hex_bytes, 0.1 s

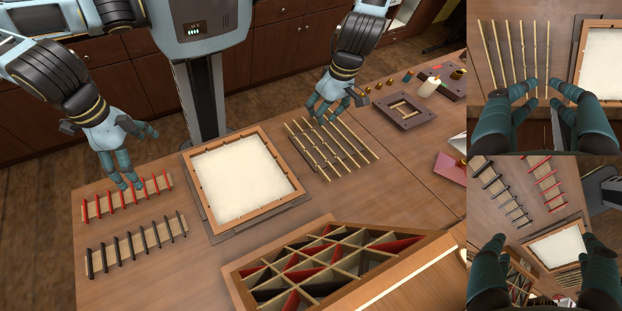R -213 403 266, 21 98 0, 6 -1 100, 112, tips 19 -66 131, 19 66 131, -19 66 131, -19 -66 131. L 240 446 431, 0 100 1, -91 0 -42, 16, tips 19 15 130, 19 -17 131, -19 -17 131, -19 17 131. Base. Camera 622, -1 83 56, 100 1 0

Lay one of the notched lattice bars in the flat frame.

86B7C982D7CA7D972700080080080080080080080080080080080080080780687F800800800F7E8007A27DE8008917C68008917C68007727C6800800800
